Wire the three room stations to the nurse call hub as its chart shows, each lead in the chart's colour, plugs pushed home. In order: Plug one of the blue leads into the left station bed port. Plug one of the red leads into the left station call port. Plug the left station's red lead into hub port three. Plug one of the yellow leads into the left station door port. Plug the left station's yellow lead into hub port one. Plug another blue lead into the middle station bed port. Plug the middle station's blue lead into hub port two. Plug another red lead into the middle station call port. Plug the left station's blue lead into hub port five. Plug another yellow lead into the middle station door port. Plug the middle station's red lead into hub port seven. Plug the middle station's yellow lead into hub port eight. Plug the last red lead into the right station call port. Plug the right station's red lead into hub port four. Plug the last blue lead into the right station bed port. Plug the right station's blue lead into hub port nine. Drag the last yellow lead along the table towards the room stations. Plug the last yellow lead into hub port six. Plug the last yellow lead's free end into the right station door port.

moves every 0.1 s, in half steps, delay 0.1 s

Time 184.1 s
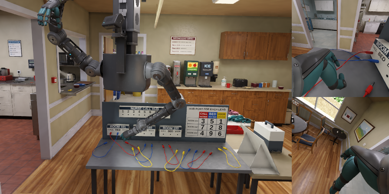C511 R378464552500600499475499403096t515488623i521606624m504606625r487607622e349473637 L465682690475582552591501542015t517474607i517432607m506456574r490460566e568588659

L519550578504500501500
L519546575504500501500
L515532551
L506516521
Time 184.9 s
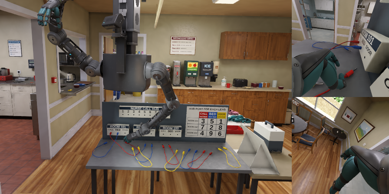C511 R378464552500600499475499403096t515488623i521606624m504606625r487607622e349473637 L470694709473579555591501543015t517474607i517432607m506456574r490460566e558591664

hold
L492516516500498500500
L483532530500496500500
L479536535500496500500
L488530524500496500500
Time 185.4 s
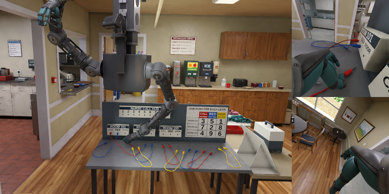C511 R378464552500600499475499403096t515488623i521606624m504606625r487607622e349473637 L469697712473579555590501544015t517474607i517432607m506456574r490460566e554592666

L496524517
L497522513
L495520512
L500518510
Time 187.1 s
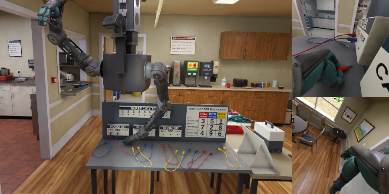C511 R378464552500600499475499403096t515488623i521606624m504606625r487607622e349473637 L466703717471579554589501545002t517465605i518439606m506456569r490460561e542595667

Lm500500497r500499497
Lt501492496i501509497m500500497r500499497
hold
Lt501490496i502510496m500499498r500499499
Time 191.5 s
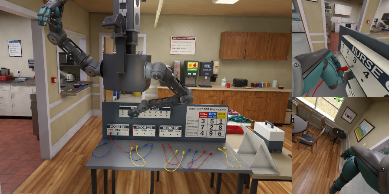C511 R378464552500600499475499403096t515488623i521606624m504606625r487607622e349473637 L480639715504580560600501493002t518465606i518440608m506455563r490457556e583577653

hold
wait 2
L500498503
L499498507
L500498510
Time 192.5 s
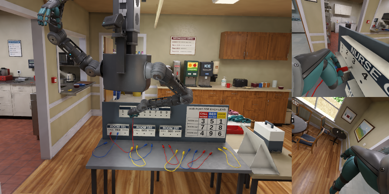C511 R378464551500600499475499403096t515488623i521606624m504606625r487607622e349473637 L480639717503580560600501493002t517465606i518440608m506455563r490457556e583577655

L503498521
L504498524
L503496528
L503496531
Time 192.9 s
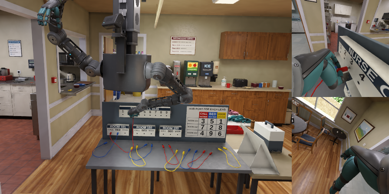C511 R378464551500600499475499403096t515488623i521606624m504606625r487607622e349473637 L480639719503580560600501493002t516465606i518440608m506455563r490457556e583576656

L503496534
L503498531
L504498527
L504498527
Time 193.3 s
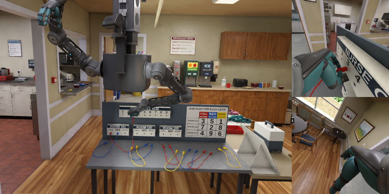C511 R378464551500600499475499403096t515488623i521606624m504606625r487607622e349473637 L480639722503580560600501493002t515465606i518440608m506455563r490457556e582575658

Lt505478486i504520487
hold
hold
hold
L501500511t503488494i502511494
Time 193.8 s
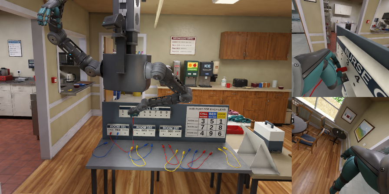C511 R378464551500600499475499403096t515488623i521606624m504606625r487607622e349473637 L480639722503580560600501493002t515465606i519440608m506455563r490457556e582575659

L500500500t501500500i500501500
L500502497t500502500i500498500
L500502497t500505502i499496500
L500502497t499505501i499495500
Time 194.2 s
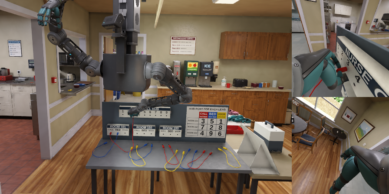C511 R378464552500600499475499403096t515488623i521606624m504606625r487607622e349473637 L480638722503579561600501493003t515466606i519440608m506455563r490457556e582576658

hold
Lt501502499m500501504r500502504
Lm500502507r500503506
Lt503501500m500502508r500503507
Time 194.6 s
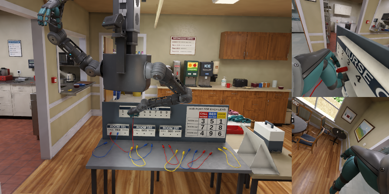C511 R378464552500600499475499403096t515488623i521606624m504606625r487607622e349473637 L480639721504580560600501493010t514470607i518435608m506456563r490457557e582576657

Lt502501500m500500506r500501506
L500498497m500499505
L499494494
L499486492r500500501
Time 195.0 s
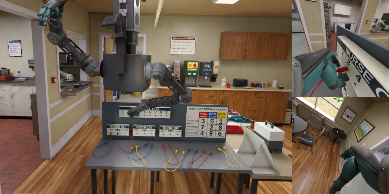C511 R378464552500600499475499403096t515488623i521606624m504606625r487607622e349473637 L480639721504580560600501493010t517471606i518435608m506457572r490460565e582576657

L500478487t500503500i499497499
L500470474r500500501
L503472458498500499500
L508498437496500499500i500499500
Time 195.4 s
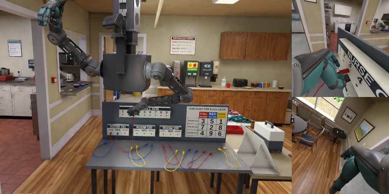C511 R378464552500600499475499403096t515488623i521606624m504606625r487607622e349473637 L480634718504580560600501493014t517473606i517433607m506456574r490460566e584575656

L511532424493498499500
L512558419492498501500
L510566425493496502500
L509572432494496501500
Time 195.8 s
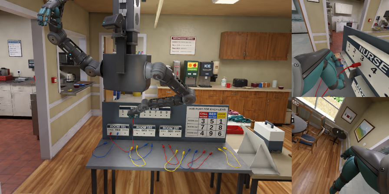C511 R378464552500600499475499403096t515488623i521606624m504606625r487607622e349473637 L482639704503582557600500494015t517474606i517432607m506456574r490460566e587576648

L510576441493498499500
L508578449494498501500
L505580453494498501500
L507582454
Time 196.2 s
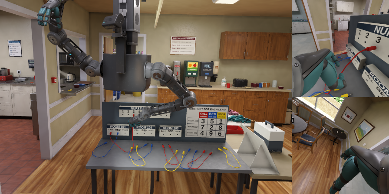C511 R378464552500600499475499403096t515488623i521606624m504606625r487607622e349473637 L483654691502584553600501495015t517474606i517432607m506456574r490460566e586581639

L506582455496498499500
L506582455494498501500
L506576461
L504552473497500500500
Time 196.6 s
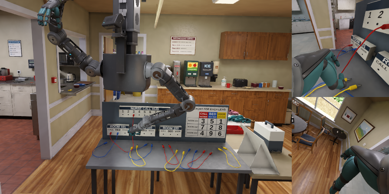C511 R378464552500600499475499403096t515488623i521606624m504606625r487607622e349473637 L484671682501586551600500497015t517474606i517432607m506456574r490460566e582586631

L501524486
hold
hold
hold
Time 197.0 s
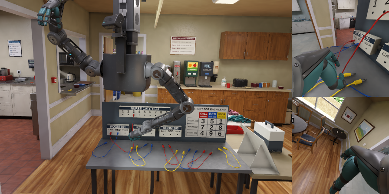C511 R378464552500600499475499403096t515488623i521606624m504606625r487607622e349473637 L485678678501587550600501497015t517474606i517432607m506456574r490460566e580589627

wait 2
L515514510500514500500
L529532521498528499500
L521548522498528499500
L502552523500516500500
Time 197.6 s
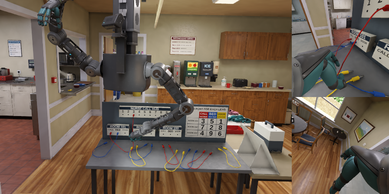C511 R378464552500600499475499403096t515488623i521606624m504606625r487607622e349473637 L488681680506587549599500488015t517474606i517432607m506456574r490460566e578591624

L485556519
L479558516
L472554516
L470546514
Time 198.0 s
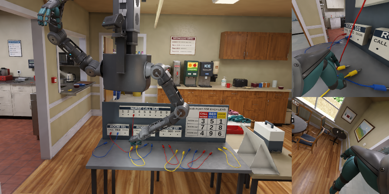C511 R378464552500600499475499403096t515488623i521606624m504606625r487607622e349473637 L487692684509587548598500481015t517474606i517432607m506456574r490460566e569597622

L469530513
L470518511
L476516507
L485520503i500500501
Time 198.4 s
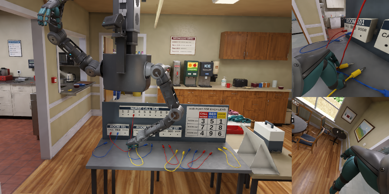C511 R378464552500600499475499403096t515488623i521606624m504606625r487607622e349473637 L481699687509587548598500481015t517474606i517432607m506456574r490460566e560602623

L494524501
L497524500
L500516500
hold
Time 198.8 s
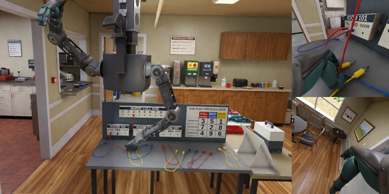C511 R378464552500600499475499403096t515488623i521606624m504606625r487607622e349473637 L479704687509587548598500481015t517474606i517432608m506456574r490460566e555604622

hold
hold
L501504498i500500499
L501506498
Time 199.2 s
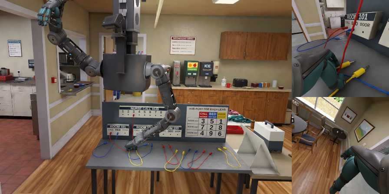C511 R378464552500600499475499403096t515488623i521606624m504606625r487607622e349473637 L478704687509587548598500481015t517474606i517432608m506456574r490460566e555604622

hold
Lr501500501
Lt499500501
Li500500501
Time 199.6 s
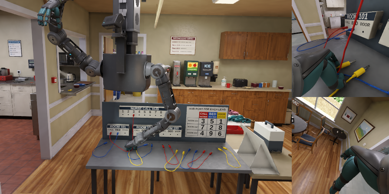C511 R378464552500600499475499403096t515488623i521606624m504606625r487607622e349473637 L478705687509587548598500481015t518474606i517432607m506456574r490460566e554605622

hold
Lt498500501
Lr499500501
hold
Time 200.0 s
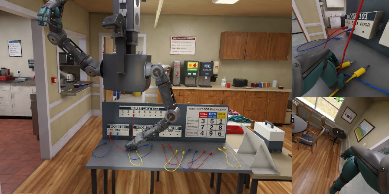C511 R378464552500600499475499403096t515488623i521606624m504606625r487607622e349473637 L478705687509587548598500481015t518474606i517432608m506456574r491460566e555605622

L500504500t497503501i499496500
L492500501t497504501
L486498501t497505501i499495500r500499501
L488498498i499498500
